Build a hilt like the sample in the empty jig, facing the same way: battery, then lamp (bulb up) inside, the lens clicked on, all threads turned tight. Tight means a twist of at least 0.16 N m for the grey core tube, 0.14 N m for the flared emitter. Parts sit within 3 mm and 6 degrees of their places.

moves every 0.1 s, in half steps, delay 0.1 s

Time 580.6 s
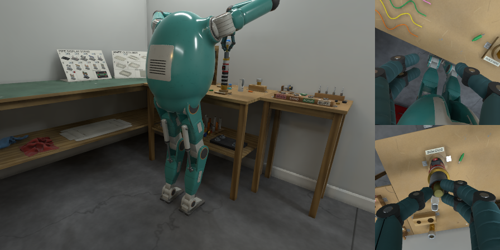C519 R569495655497600502432497573012t500484645i512513647m488513647e613432593 L510513682500600500596500472050t500534645i512467646m488467647e444442712

hold
Ri500501500
R500496500
R500480500
R503462499
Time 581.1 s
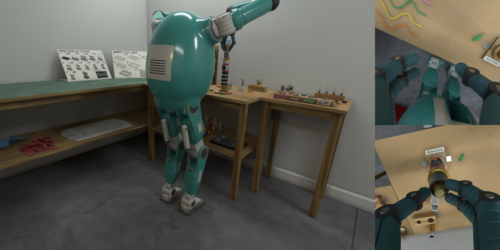C519 R569494655497600502432497573020t500481645i512518647m488518647e613432593 L510513682500600500596500472050t500534645i512467646m488467647e444442712

R519454501e496480485
R539460500500504500500t500496500i500504500m500504500
R570472499500514500500t500487500i500512500m500512500
R593484497498522499500t500483500i500517500m500517500
R605492498498526499500t500486500
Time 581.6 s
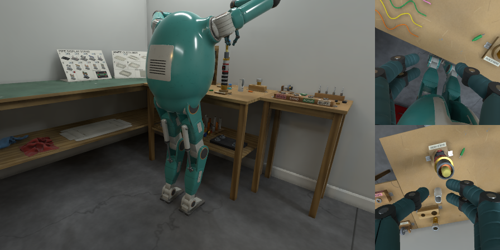C519 R577485655497600502435497576029t500477646i512522647m488522647e613429588 L510513682500600500596500472050t500534645i512467646m488467647e444442712

R607496499498528499500e513508470
R607500499499530497500e509506475
R605498498498530496500
R608500497498530496500
R607500499499528497500
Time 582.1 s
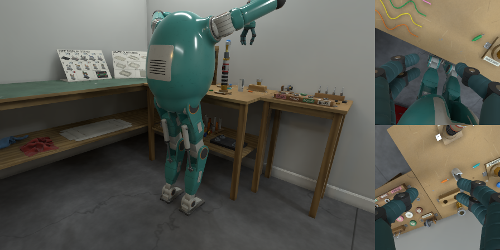C519 R606483655499600501457499590056t500463645i512536647m488536647e617432581 L510513682500600501596500472050t500534645i512467646m488467647e444441711

R604498500499524497500
R599498499498522499500
R578500499498514499500
R553500500499506497500e499500509
R527500499501502498500
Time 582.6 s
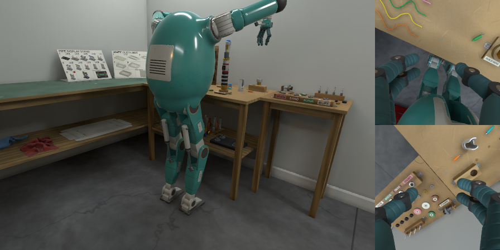C519 R632483654499600500477500597056t500463645i512536647m488536647e619436582 L510513682500600500596500472050t500534645i512467646m488467647e444441711

hold
R500496500
hold
hold
B508503500
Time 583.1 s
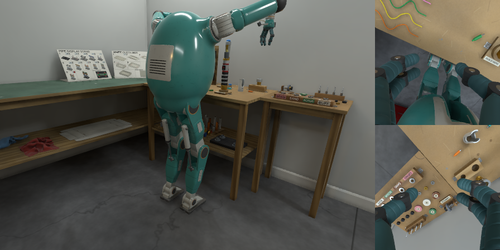C519 R635483654500600500478500598056t500463645i512536647m488536647e618436582 L510513682500600501596500472050t500534645i512467646m488467647e444442712

B521507500
B536511501
L505506511497500501500 B547515501
B554517500
L501500503 B555517500
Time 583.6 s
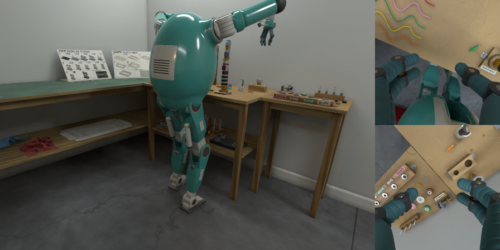C519 R640483667500600500478500597056t500463645i512536647m488536647e623436595 L515513695500600500596500472050t500534645i512467646m488467647e449442725

B550516500
B541513501
B529509500
B513504500
hold
